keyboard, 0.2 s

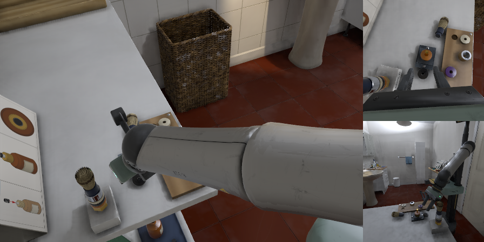R -145 561 398, -28 85 45, 79 -6 62, 47. Camera 636, -5 73 69, 100 6 0

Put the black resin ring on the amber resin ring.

> d3 f4 s10 i1 e4
